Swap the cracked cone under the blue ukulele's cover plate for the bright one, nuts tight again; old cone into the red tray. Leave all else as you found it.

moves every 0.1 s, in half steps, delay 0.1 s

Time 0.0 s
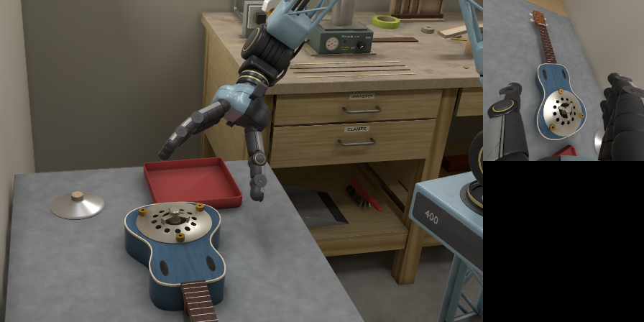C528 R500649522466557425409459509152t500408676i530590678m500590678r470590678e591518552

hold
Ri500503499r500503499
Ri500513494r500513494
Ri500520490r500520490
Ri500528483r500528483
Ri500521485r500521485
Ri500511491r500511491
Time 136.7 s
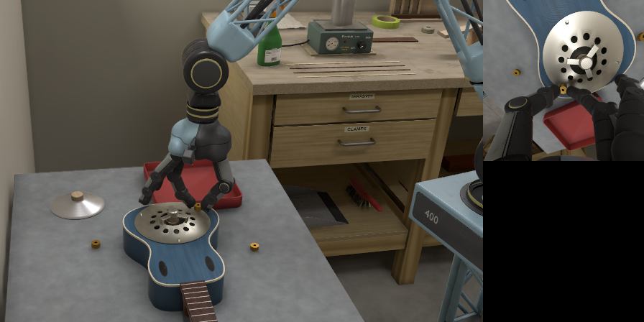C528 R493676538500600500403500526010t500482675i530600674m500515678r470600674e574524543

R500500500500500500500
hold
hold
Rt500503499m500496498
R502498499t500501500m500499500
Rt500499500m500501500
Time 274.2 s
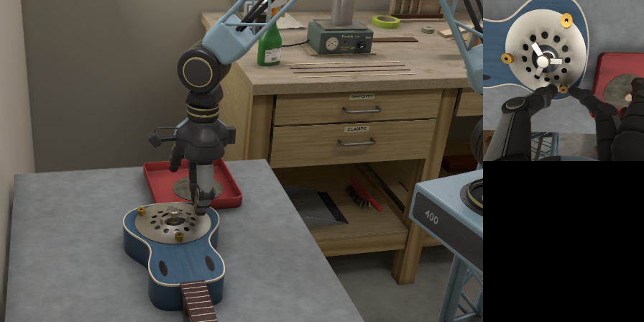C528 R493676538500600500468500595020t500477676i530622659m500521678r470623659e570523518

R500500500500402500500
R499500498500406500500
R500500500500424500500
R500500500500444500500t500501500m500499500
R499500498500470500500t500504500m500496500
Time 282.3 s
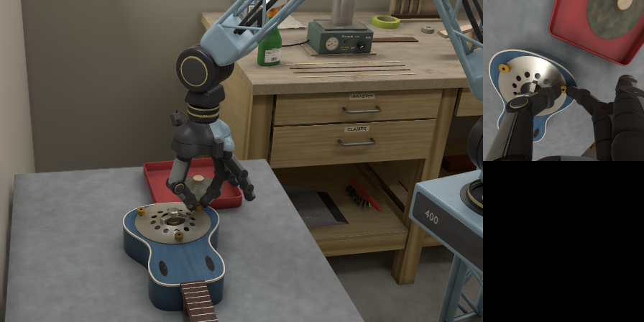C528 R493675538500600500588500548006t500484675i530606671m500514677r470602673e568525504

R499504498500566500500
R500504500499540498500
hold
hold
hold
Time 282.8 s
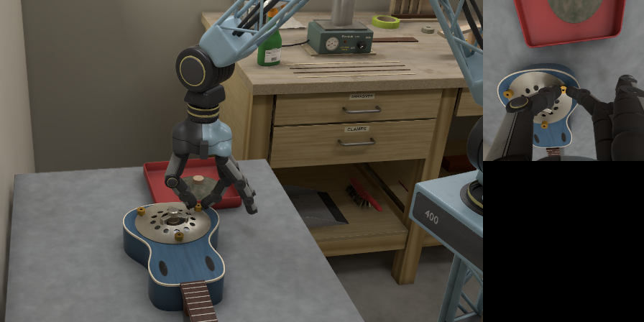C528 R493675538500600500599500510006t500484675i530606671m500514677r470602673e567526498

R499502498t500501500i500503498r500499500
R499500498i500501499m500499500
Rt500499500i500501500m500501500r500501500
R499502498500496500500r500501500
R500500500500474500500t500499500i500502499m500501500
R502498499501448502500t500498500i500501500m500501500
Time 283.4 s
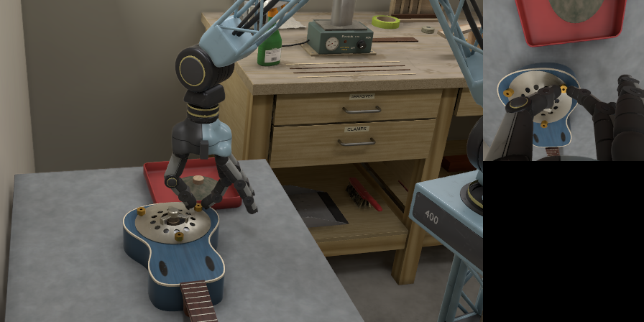C528 R493675538500600500599500513008t500484675i530606671m500515677r470603673e567526498

R502498499501422502500t500496500i500499501m500503500
R500498500500406500500i500499500m500504500
R498498501500398500500i500501499m500503500r500501499
R499498502501396502500t500498500i500510493m500502500r500511493
R501500502501398502500t500498501i500514490m500502501r500515490e508492546
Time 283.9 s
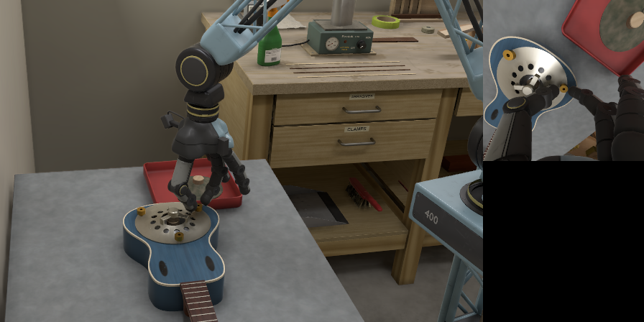C528 R493675538500600500562500578016t500480675i530607671m500519677r470603673e568524505

R502502499500402500500t500498501i500512491r500516489
R500502500500402500500t500498501i500508493r500512491
R500502500500402500500i500506494r500508493
R500500500501402502500i500505496
R500500500500402500500t500499500r500502498
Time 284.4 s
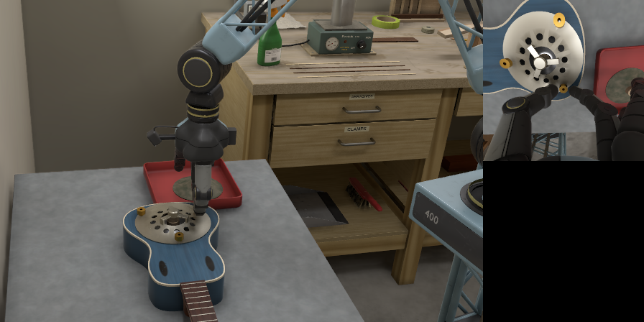C528 R493675538500600500477500597019t500478676i530622659m500521678r470622660e570523516

R500500500500402500500r500505496
R500500500500402500500
R500500500500406500500r500503497
R500500500500422500500
R500500500500444500500t500502500m500498500
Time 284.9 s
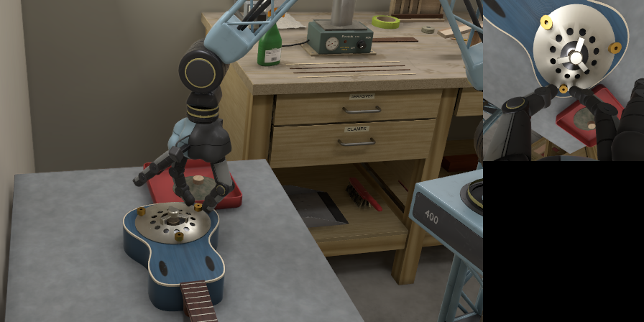C528 R493675538500600500411500545020t500477676i530624657m500521678r470624657e571522524

R500500500500470500500t500505500m500495500
Rm500495500
Rt500505500m500495500
Rt500502499m500496498r500499501
Rt500504498i500496504m500492497r500493506
Ri500493506m500493497
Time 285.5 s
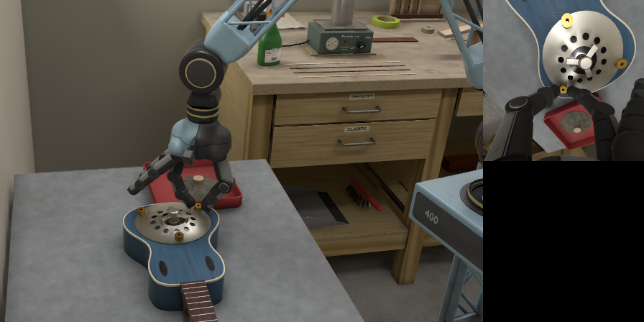C528 R493676538500600500404500528011t500482676i530624657m500516678r470624657e572522526

Rt500504499i500492507m500493498r500492506
R500500500500504500500i500492506r500492506
R500500500500520500500i500495504r500492506e501500502
R502502499500542500500r500492505
R502504499498564501500i500496503r500492505
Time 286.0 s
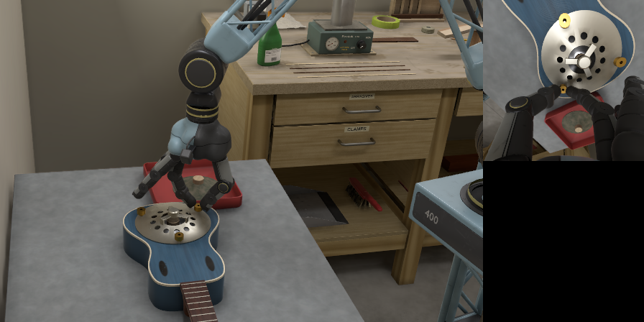C528 R493675538500600500406500533008t500483675i530613666m500514678r470613666e572522526

R500504500498578501500t500503499i500498501m500494498r500493504
R500504500500584500500r500493504
R502504499499586498500
R502504499499586498500
R502504499500586500500
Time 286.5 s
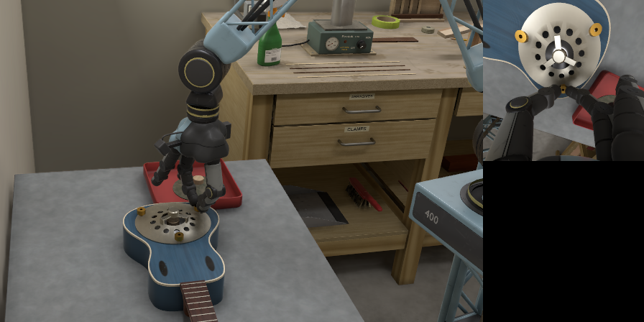C528 R493676538500600500447500585006t500484675i530606671m500513677r470602673e571522520

R501504498500586500500
R501504498500588500500
R499504498499588498500
R501504498499584498500
R501504498500576500500
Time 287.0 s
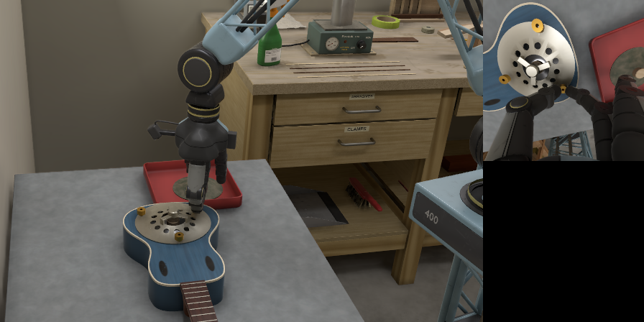C528 R493675538500600500521500598006t500484675i530606672m500513677r470601673e569523512

R501504498500562500500
R499504498500538500500
hold
hold
hold
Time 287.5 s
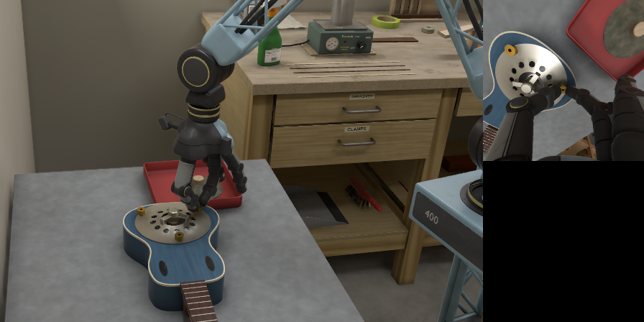C528 R493675538500600500562500579006t500484675i530606672m500513677r470601673e569524507

R499502498t500501499i500503498m500497499
R501498498t500499500i500501500m500499500
Rm500501500
R499500498500496500500t500499500
R500500500500474500500t500498500i500499500m500501500
R500498500500448500500i500499501m500502500r500502499
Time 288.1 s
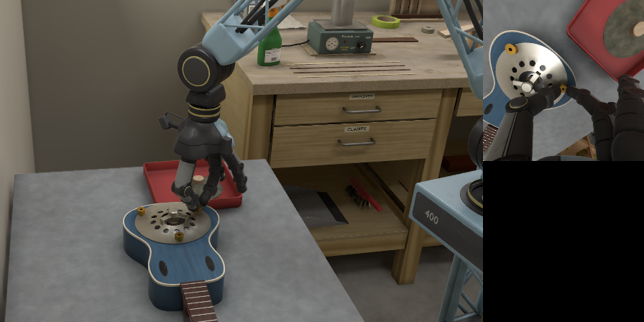C528 R493675538500600500561500579008t500483675i530606672m500515677r470601673e569524507

R500500500500424500500t500496500i500498501m500505500
R498502501500408500500m500505500e504496540
R498504501500402500500t500497500i500508495r500509495
R500502500500400500500t500497501r500515490
R499502498501400502500i500520486r500516489
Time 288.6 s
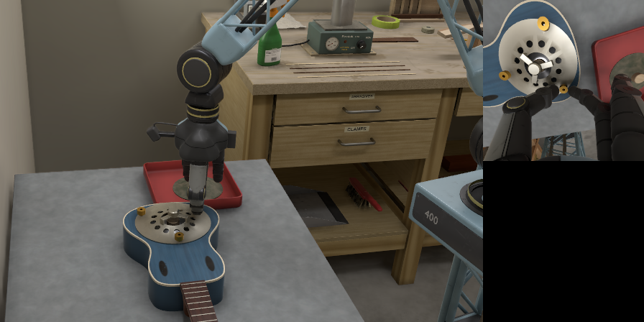C528 R493676538500600500498500600017t500479675i530601674m500520678r470604672e570523514

R499502498501400502500i500511491r500513490
R501502502500400500500r500508493
R500500500500400500500i500505496r500505496
R500500500500414500500
R502498499500434500500i500510491m500501500r500502499
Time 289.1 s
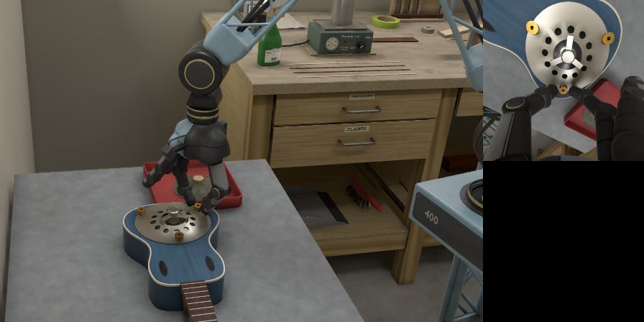C528 R493676538500600500420500560019t500478676i530615665m500520678r470623658e571523523

R500500500500460500500t500503500i500507494m500497500
R500500500t500505500
Rm500496500
Rt500504500m500496500
R500500500500500500500t500501500m500499500
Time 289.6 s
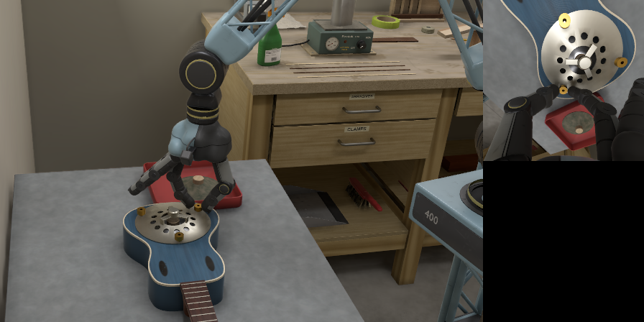C528 R493676538500600500405500531013t500481676i530624657m500518678r470623658e571522526

Rt500503498i500499501m500495498r500499500
Rt500506497i500494505m500491496r500495504
Ri500490508r500492506
Rt500505499m500493498r500493505
Rt500504499i500492506m500495499r500498501
R500500500500514500500i500492505r500503498
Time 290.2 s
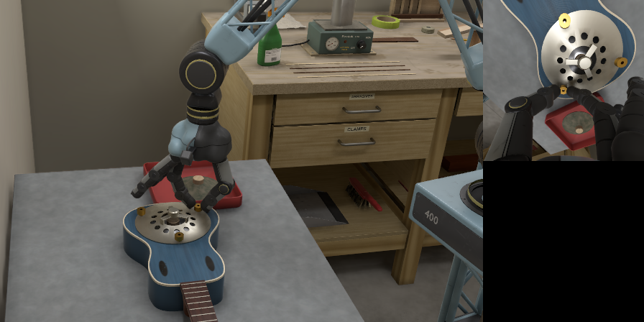C528 R493676538500600500405500531010t500482675i530616664m500516677r470610669e571522526

R500500500500534500500
R500502500500552500500i500495503m500494498e497500490
R500502500500562500500i500497502
R501502502500566500500
R500502500500566500500
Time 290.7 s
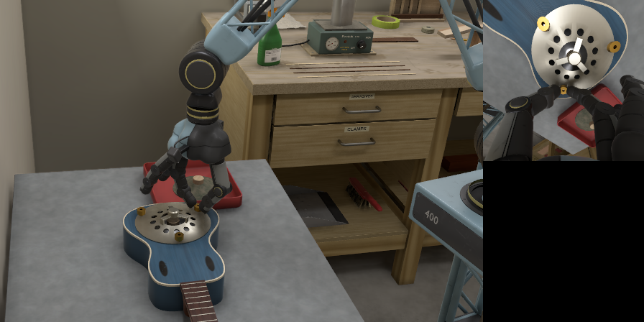C528 R493676538500600500420500560009t500483675i530607670m500516677r470613667e571522524

R500502500500566500500
R500502500500566500500
R500502500500566500500
R500502500500566500500
R500502500500550500500
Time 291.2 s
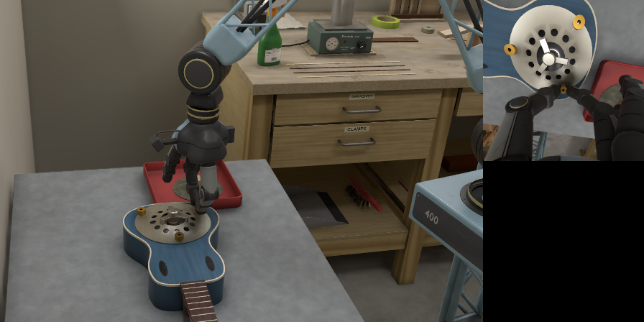C528 R493676538500600500468500595009t500483675i530606671m500515677r470613667e570523518

R499502498500524500500
hold
hold
R502502499t500503499m500496499
R502500499t500501500m500499500
Rt500499500m500501500
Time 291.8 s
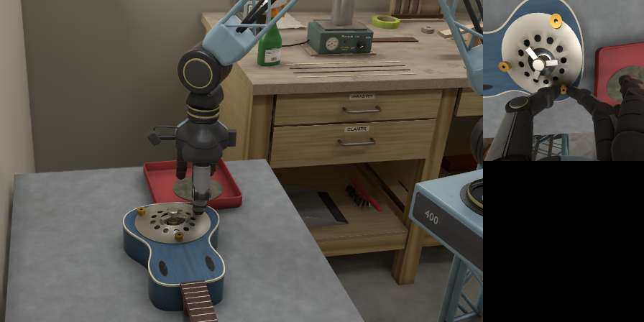C528 R493676538500600500490500599009t500483675i530606671m500515677r470613667e570523515

R500502500499496498500
R500502500500478500500t500499500m500501500
R498502501500454500500t500498500m500501500
R500500500500430500500t500496500m500503500
R500500500500418500500
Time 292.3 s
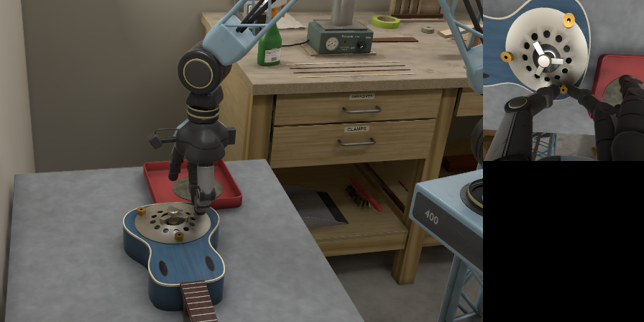C528 R493676538500600500468500595013t500481675i530606671m500517678r470613667e570523517

R500500500500428500500i500501499
R500500500500448500500t500501501i500519486m500499501r500511490
R498500499500472500500t500504501m500496501
R500500500i500514489
Rt500501499m500498499
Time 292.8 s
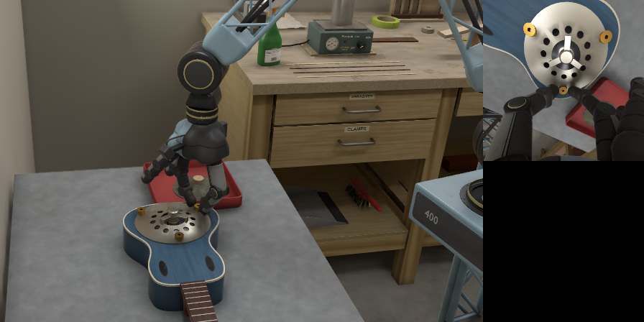C528 R493676538500600500428500569014t500480676i530622659m500518679r470618663e570523522

Rt500504498i500499501m500494497r500505496
Rt500507496i500493506m500488494r500501499
Rt500510496m500485494r500496503
Ri500492506r500492506
R500500500500502500500t500507498i500492506m500489496r500492506
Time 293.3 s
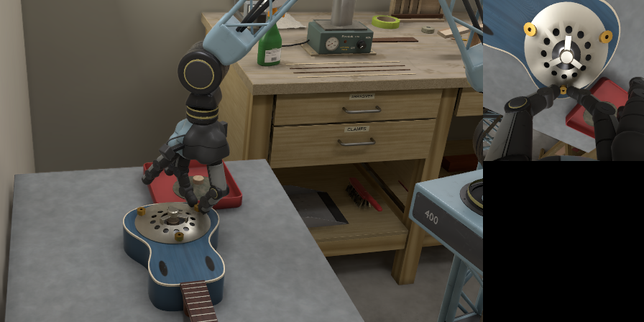C528 R493676538500600500428500569009t500482675i530618663m500515677r470617663e570523522

R500500500500516500500t500503500i500492506m500496499r500492506
R500500500500534500500t500503499i500493505r500496503
R500500500500546500500i500497502r500500499
R500502500500552500500i500500499r500504497
R501502502500554500500i500501499m500493498r500502498
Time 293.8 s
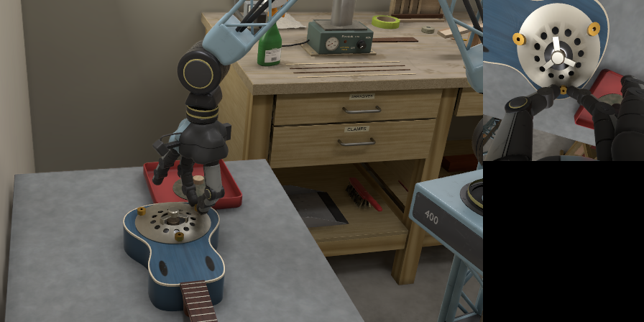C528 R493676538500600500448500585010t500482675i530609669m500516678r470610669e570523520

R500502500500554500500
R500502500500552500500
R500502500500550500500
R502502499500532500500i500501499e499500496
hold
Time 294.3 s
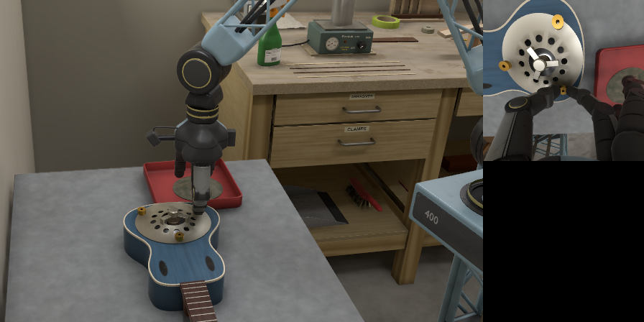C528 R493676538500600500491500600009t500482675i530610668m500515677r470611667e569523515

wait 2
Rm500496499
Rt500501500m500499500
Rt500499500m500501500
R500502500
Rt500499500m500501500
Rt500498500
Rt500496500m500503500
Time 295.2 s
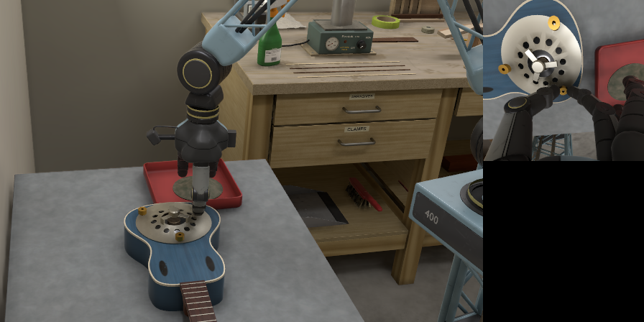C528 R493676538500600500493500600012t500481675i530611667m500516678r470611667e570523515

Rt500492500i500504497m500508500r500504497
Rt500492501i500509494m500508500r500509494
Rt500491501i500510493m500505500r500510493
Rt500493501i500508494r500508494
Rt500494501i500505496r500504496
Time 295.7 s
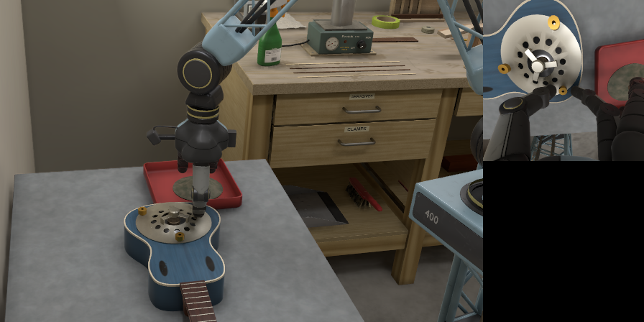C528 R493676538500600500493500600027t500474675i530620661m500524678r470621660e570523515

Rt500495501
R499496498i500502498r500503497
R499490498500498500500t500498501m500499500r500504496
R498478499500490500500t500501500
R494470500500476500500t500505498i500500499m500494498r500502498
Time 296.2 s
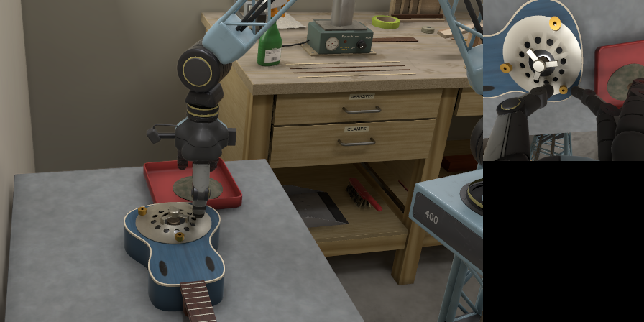C528 R493675538500600500492500600031t500469676i530622659m500524678r470621661e570523515

R485472498500446500500t500502500i500503497m500500501r500504496
R476480494500416500500m500501500
R471488493500400500500t500503500i500504497m500496499r500504496
R471492491500398500500t500500501i500504496m500501500r500505495
R471494491501398502500t500501500m500501500
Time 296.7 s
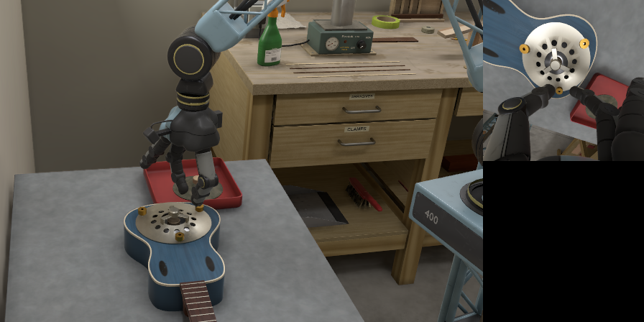C528 R488669537500600500434500575024t500473676i530622660m500521677r470619662e572522520

R471496493501398502500t500501500m500503501r500503497
R471498493500400500500
R471498493500400500500r500506495
R471498493501398502500
R471498493501398502500r500508493
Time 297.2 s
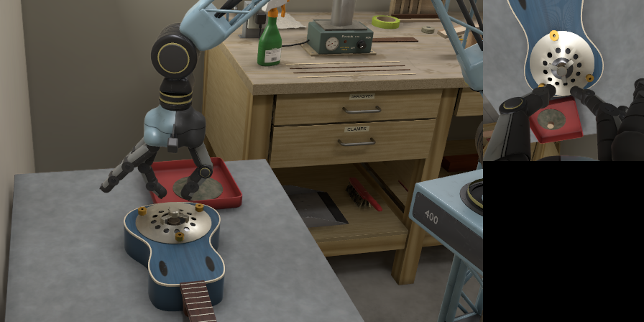C528 R480668535500600500400500494026t500473676i530624657m500523678r470620661e568524527

R471500493500400500500r500503497
R471500493500400500500e484518543
R471500493501398502500
R471500493501398502500
R471500491500400500500
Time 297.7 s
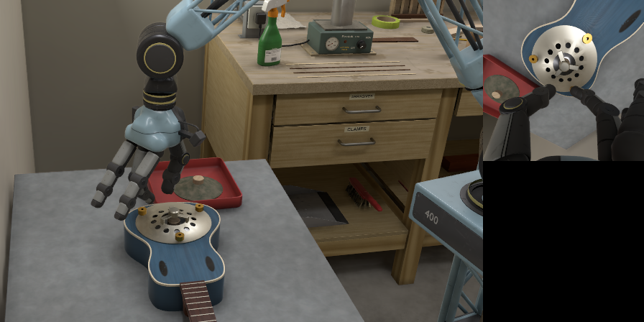C528 R473668533500600501445500417026t500474676i530624657m500523678r470624657e565528537

R471500493500404500500
R476500494501412502500
R480502495499430502500
R487500497500454500500
R494500500500476500500
